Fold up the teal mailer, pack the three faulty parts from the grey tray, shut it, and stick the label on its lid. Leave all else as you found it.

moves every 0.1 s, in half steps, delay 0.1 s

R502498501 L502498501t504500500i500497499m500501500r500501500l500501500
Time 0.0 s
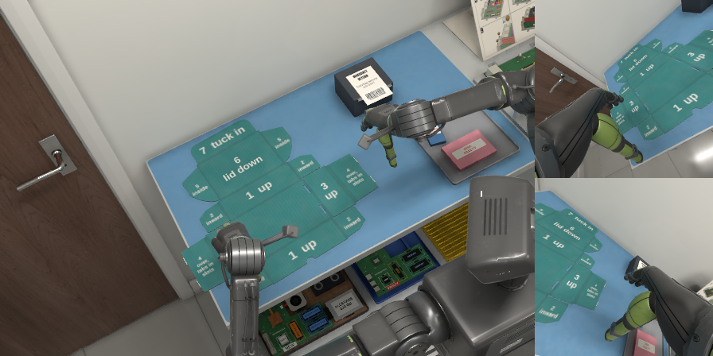C556 R528794466501600499458501591096t515488623i521606624m504606625r487607622l472604602e608764472 L450805407501600500542500409096t515512623i521394624m504394625r487393622l472396602e455806330

Lt519487501i502490496m500515501r500511501l500511506
Lt517477502i502492497m500519501r499519503l498515507
Lt510461502i503493497m499515502r497519502l496517506
Lt501458497i502493496m499518498r497519500l497517505
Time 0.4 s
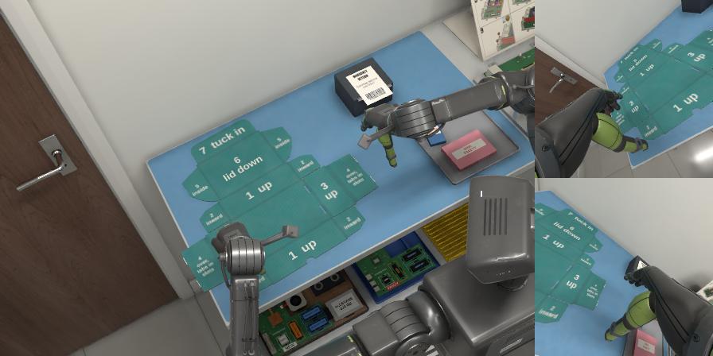C556 R528794467501600499458501591096t515488623i521606624m504606625r487607622l472604602e608764472 L450805407501600500542499409083t531496625i523386621m504409626r487407624l471408608e455806330

Lt500456489i501493496m500518497r499519499l499517503
Lt500458481i501493495m501518496r501518497l501517502
Lt500463475m501517494r502517496l503516500
Lt500470473i501493495m501516493r502517495l505516499
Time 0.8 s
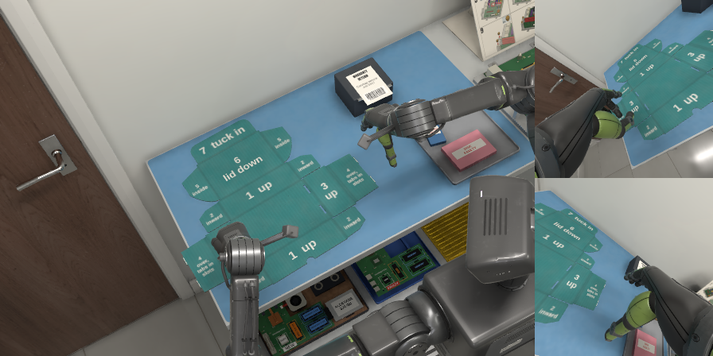C556 R528794467501600499458501591096t515488623i521606624m504606625r487607622l472604602e608764472 L450805407501600500542499409027t532447616i524382619m504428624r485428623l470430613e455806330

Li500493495m501516492r502516493l506515497
Li500493495m501514491r502515492l506515496
Li500493495m500513490r502514491l505512496
Lt499500499i501493495m500512489r502513490l504509496
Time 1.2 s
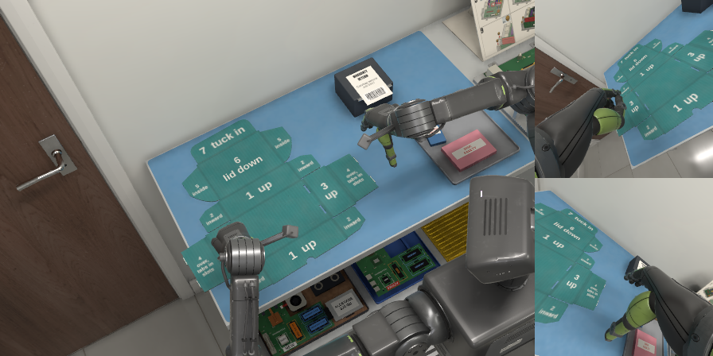C556 R528794466501600499458501591096t515488623i521606624m504606625r487607622l472604602e608764472 L450805407501600500542499409000t532417590i524377616m505451612r488451613l477452610e455806330

Lt503501499i501493495m500511488r502512489l502505498
Lt505500499i501493495m500510488r502511489l505500499
Lt505500499i501493495m500509488r501510488l506500499
L504496499t505500499i501494495m500508487r501509487l506499499
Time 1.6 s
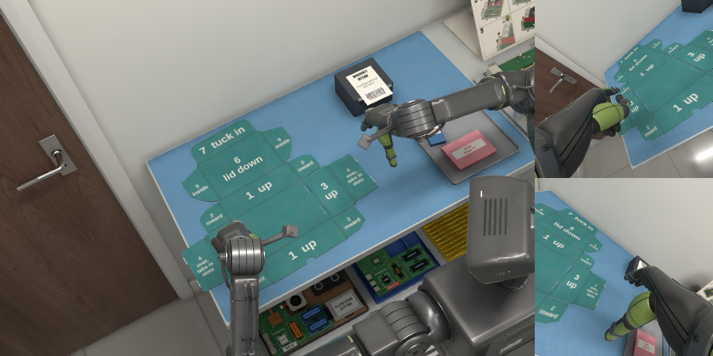C556 R528794466501600499458501591096t515488623i521606624m504606625r487607622l472604602e608764472 L450805407501600500542499409000t536417588i525371611m505465597r490467599l475456609e455806330

Li501494494m500506487r501508487l505501499
Lt495501501i500494494m500503490r501505488l504502498
Lt492500501i500494494m500500492r501503491l503503498
Li500494494m500499494r500500493
